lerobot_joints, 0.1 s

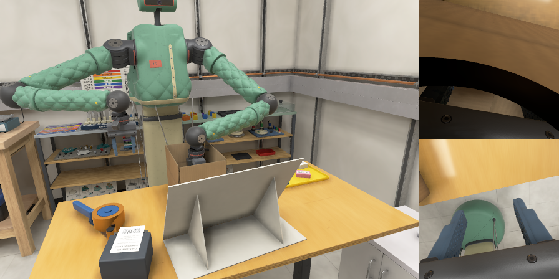R joints 58 58 -74 122 69 -89 62, 622 -261 201, 0 0 -100, 0 -100 0, 60. L joints 54 30 -82 100 57 -85 159, 681 30 37, 0 0 -100, 100 1 0, 68. Torso joints 829. Base. Camera 1733 -239 570, -91 29 -30, 31 95 -3
{"right_j1.pos": 57.6, "right_j2.pos": 57.8, "right_j3.pos": -73.7, "right_j4.pos": 121.9, "right_j5.pos": 69.1, "right_j6.pos": -89.0, "right_j7.pos": 61.9, "right_grip.pos": 54, "left_j1.pos": 53.6, "left_j2.pos": 30.2, "left_j3.pos": -81.6, "left_j4.pos": 100.0, "left_j5.pos": 57.0, "left_j6.pos": -84.7, "left_j7.pos": 159.4, "left_grip.pos": 62, "t1.pos": 829.1, "forward.pos": 0.0, "left.pos": 0.0, "turn_left.pos": 0.0}

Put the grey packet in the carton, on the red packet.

{"right_j1.pos": 57.6, "right_j2.pos": 57.8, "right_j3.pos": -73.7, "right_j4.pos": 121.9, "right_j5.pos": 69.1, "right_j6.pos": -88.9, "right_j7.pos": 61.9, "right_grip.pos": 54, "left_j1.pos": 54.6, "left_j2.pos": 30.6, "left_j3.pos": -80.6, "left_j4.pos": 101.9, "left_j5.pos": 58.2, "left_j6.pos": -86.7, "left_j7.pos": 160.1, "left_grip.pos": 62, "t1.pos": 829.4, "forward.pos": 0.0, "left.pos": 0.0, "turn_left.pos": 0.0}
